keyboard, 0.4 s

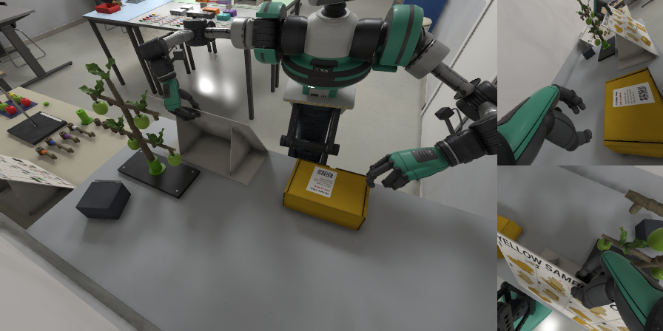R -209 475 666, 53 80 28, -29 49 -82, 1, tips 17 36 124, 22 53 125, 5 51 124, -12 48 121, -28 51 109. L 309 497 360, -26 96 -1, 96 26 3, 38, tips 15 -21 124, 24 -74 126, 7 -74 125, -10 -40 66, -22 -39 60. Base. Camera 1497, -5 75 66, 100 6 0

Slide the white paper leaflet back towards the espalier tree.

R> f1 s1 e2 z19 thumb -1 -13 0 index 0 12 0 middle 0 13 1 ring 0 14 0 little -1 14 0 L> z14 thumb 0 1 0 index 0 -1 0 middle 0 -2 0
